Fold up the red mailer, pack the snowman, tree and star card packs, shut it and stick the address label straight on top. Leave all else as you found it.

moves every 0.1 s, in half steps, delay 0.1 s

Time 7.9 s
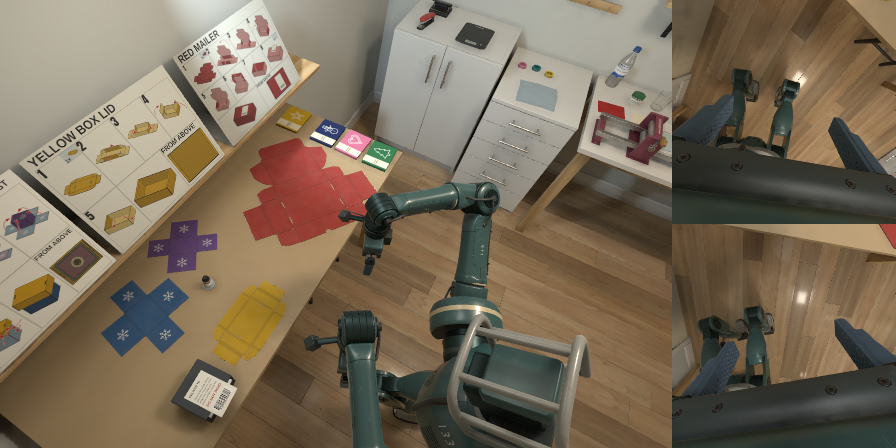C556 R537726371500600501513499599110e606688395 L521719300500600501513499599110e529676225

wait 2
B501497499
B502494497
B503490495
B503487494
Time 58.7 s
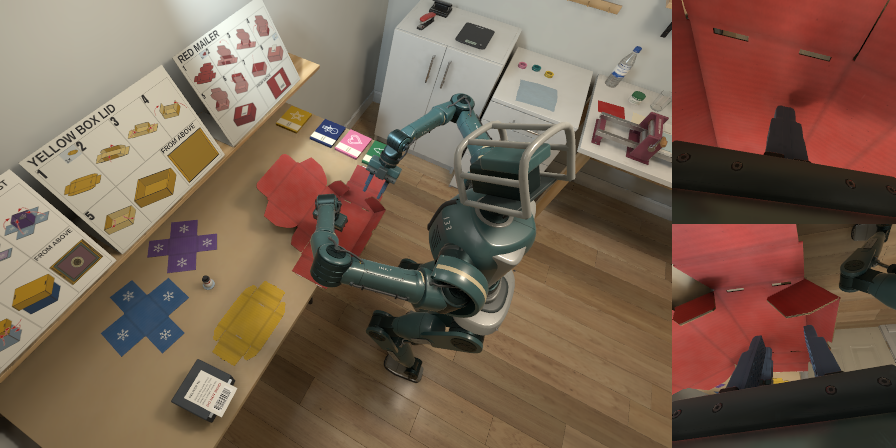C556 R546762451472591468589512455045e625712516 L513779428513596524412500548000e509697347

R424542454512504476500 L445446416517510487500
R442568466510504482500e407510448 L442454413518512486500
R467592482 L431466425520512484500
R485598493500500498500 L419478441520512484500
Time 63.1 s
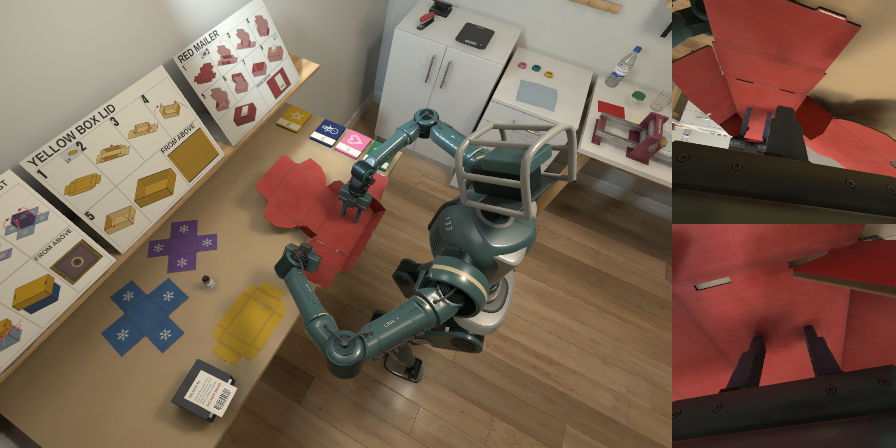C556 R531787442488597477588500453045e593719502 L498769396528571565409499540000e518711299

L585516443510494494500
L586520447512494494500
L586520447511494496500
L583524461509494496500
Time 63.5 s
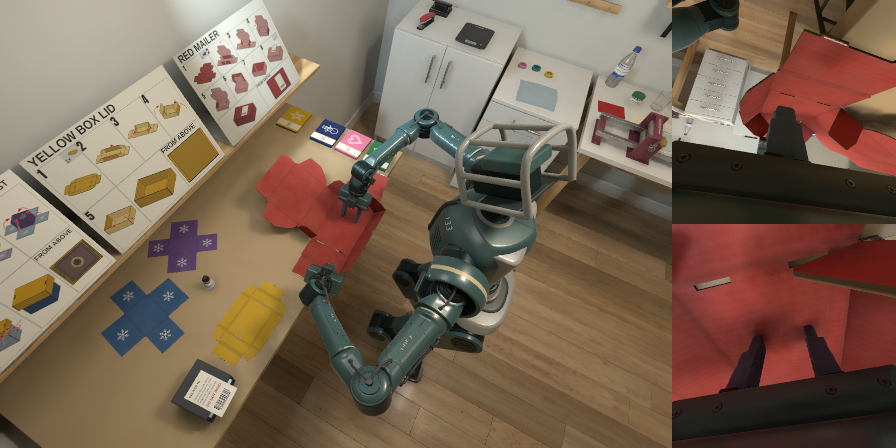C556 R531787442488597477588500453045e593719502 L516772383527564571407499536000e532715281

L578534483507496495500
L562546514505498495500
L541550544
L509532553
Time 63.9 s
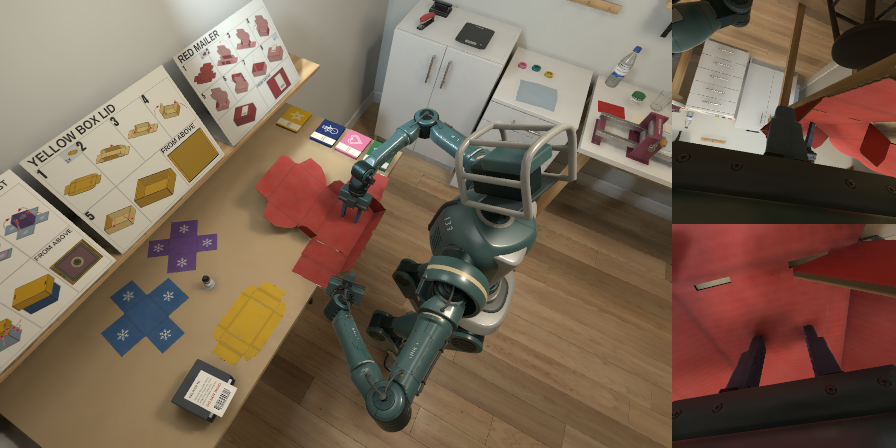C556 R531787442488597477588500453045e593719502 L531780382526560575406500533000e542717274

L466496544496502501500e448494542
L442470538491504504500e452480542
L440464546486504507500
L458466558482508506500
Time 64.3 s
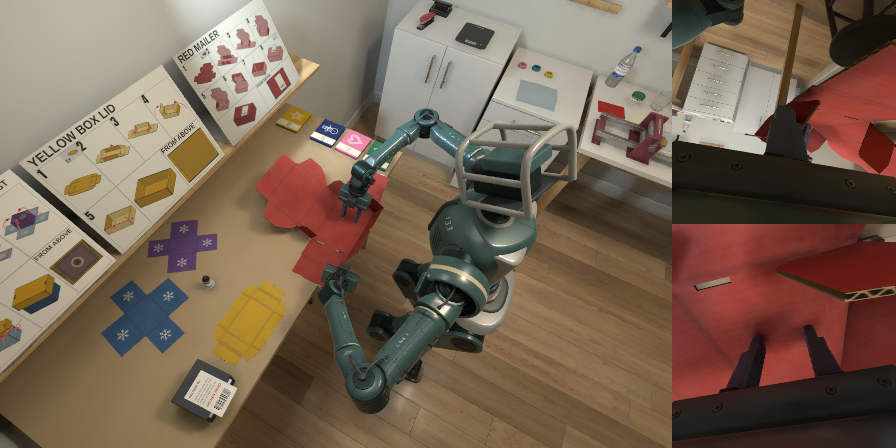C556 R531787442488597477588500453045e593719502 L523778393527565571407500536000e528715286

L480468569484510507500
L509478572488512506500
L534492567498518502500
L554506553502524498500
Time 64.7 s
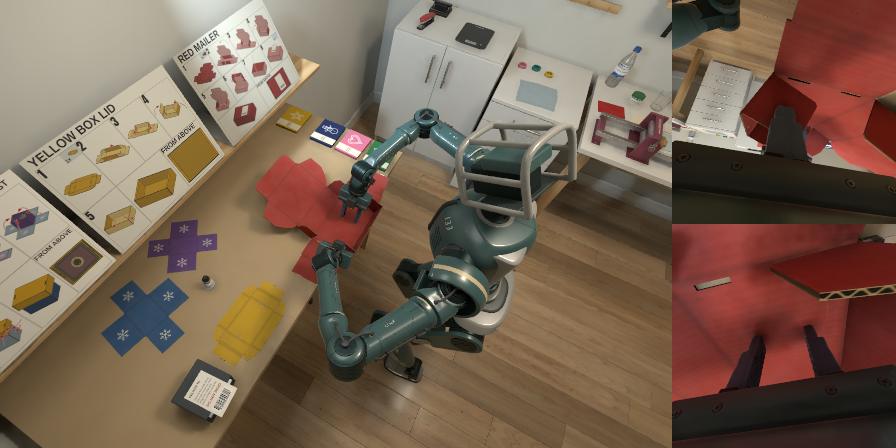C556 R531787442488597477588500453045e593719502 L523773405530572562410500543000e519711298

L563522537507526495500
L557528521507522495500e485516529
L535522508505512497500
L516514504502506498500
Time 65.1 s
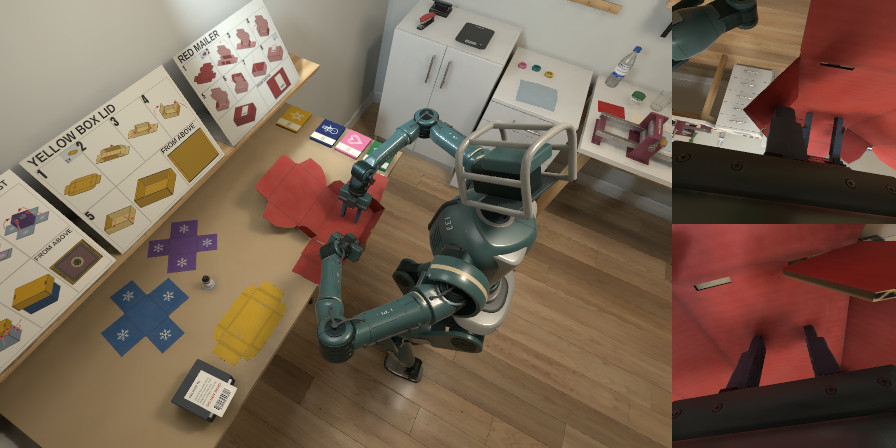C556 R531787442488597477588500453045e593719502 L535777412542569559418500558000e513713308

L506510501
L482496496498492500500
L444474485493478503500
L420468462493472505500
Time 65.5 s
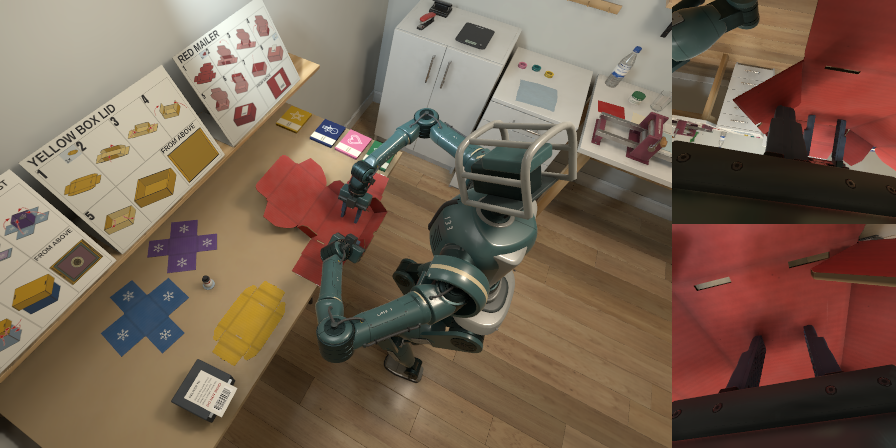C556 R531787442488596477588500453045e593719502 L531775411538570561415500553000e514712306

L424484436498470502500
L448502437500476500500
L477506466
L493502494500498500500
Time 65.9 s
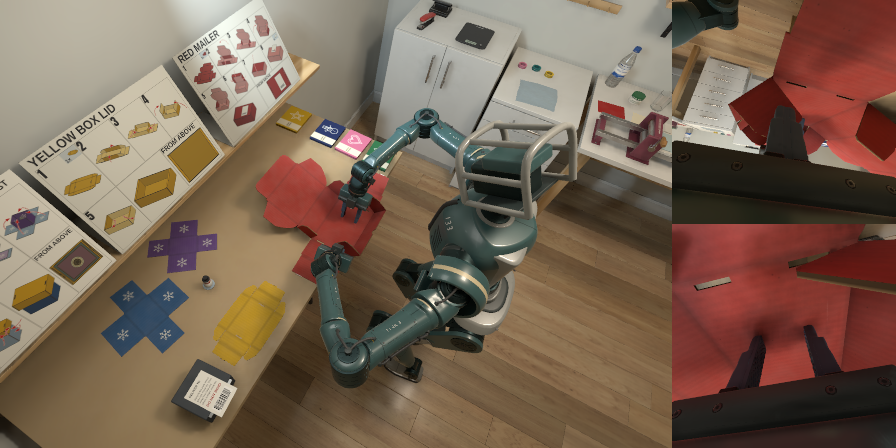C556 R531787442488597477588500453045e593719502 L520773400527571565408500539000e521712295

hold
hold
hold
hold
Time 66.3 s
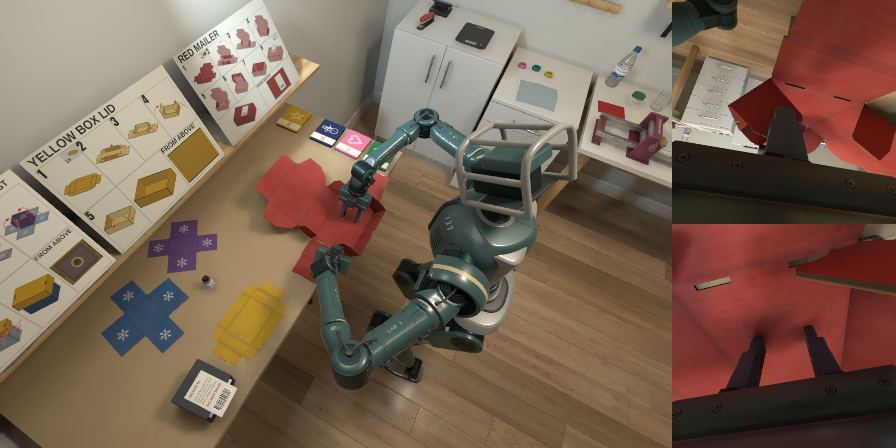C556 R531787442488597477588500453045e593719502 L520773400527571565408500539000e521712294

L496504501
hold
L498502502
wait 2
L476462490482504500540
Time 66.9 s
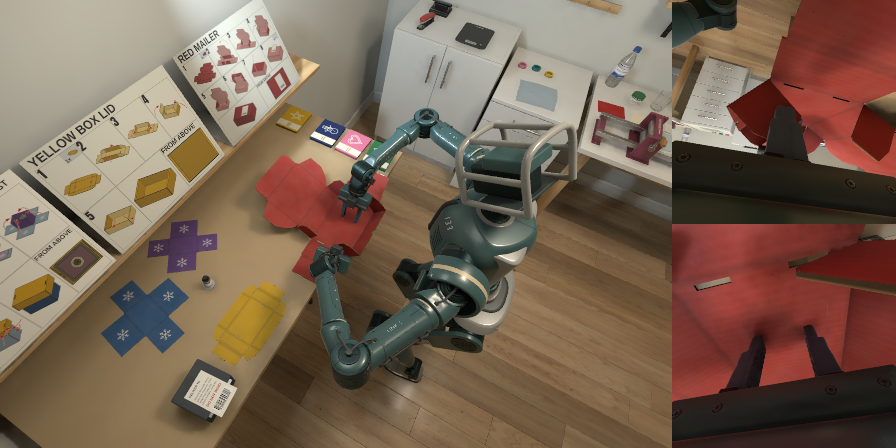C556 R531787442488597477588500453045e593719502 L520774400527571565408500539000e521712294

L452426485465508502540e485442531
L433424507454510504540
L426448539450510503540
L425472569451510501540
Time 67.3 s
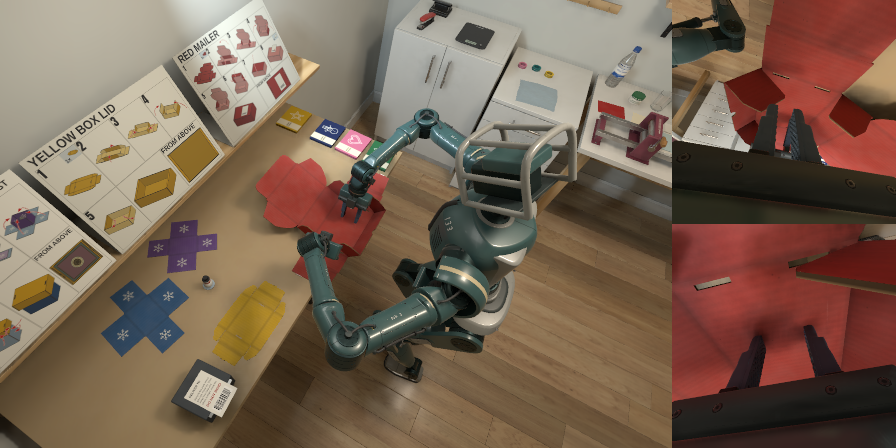C556 R531787442488597477588500453045e593719502 L508760402529587540410510543024e514699309

L430494583454508502540
L439514581461508501540
L450530567469506501540
L471548539483504502540
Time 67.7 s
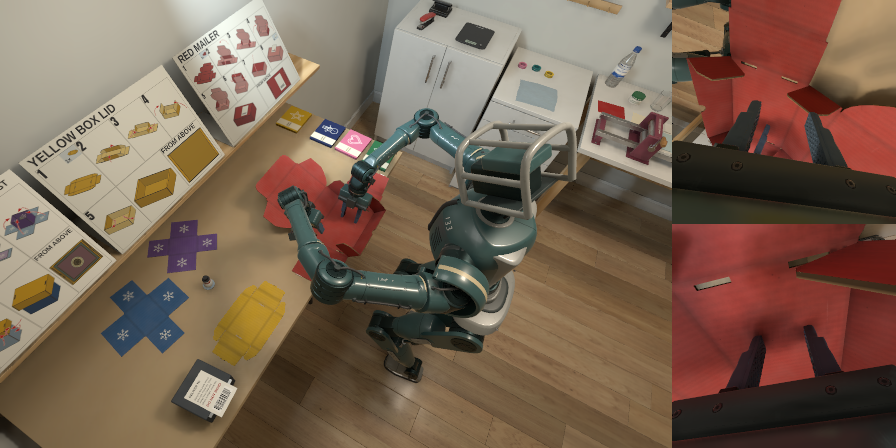C556 R531787442488596477588500453045e593719502 L495761418530595512413522544060e509697343

L493558513493502503540e499520533
L510546494500500502540e498506498
L521522488e498498481
L531504482
